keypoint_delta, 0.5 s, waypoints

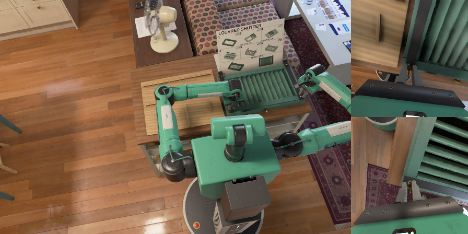R 616 1424 858, -1 100 -1, -58 0 82, 14. L 196 1423 791, 0 100 0, 98 0 21, 14. Base. Camera 1504, -9 88 46, 100 10 0

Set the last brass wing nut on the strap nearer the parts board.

R501508498498501527497500479 L500508500478501511522501490 B500500500
